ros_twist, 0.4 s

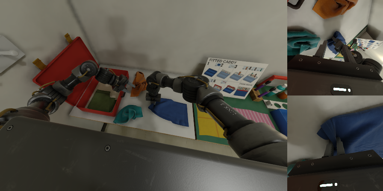R 505 -3 816, 0 -9 -100, 0 -100 9, 11. L 504 174 980, 22 -61 -76, 50 -60 62, 49. Base. Head 10 58. Camera 118 12 1544, 52 9 -85, 17 -98 0

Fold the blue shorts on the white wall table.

right_twist: {linear: {x: -0.001, y: -0.007, z: 0.018}, angular: {x: 0.05, y: 0.00, z: 0.00}}
right_gripper: {position: 0.005}
left_twist: {linear: {x: 0.000, y: 0.000, z: 0.000}, angular: {x: 0.00, y: 0.00, z: 0.00}}
left_gripper: {position: 0.049}
cmd_vel: {linear: {x: 0.000, y: 0.000}, angular: {z: 0.000}}
head: {pan: 0.00, tilt: 0.00}
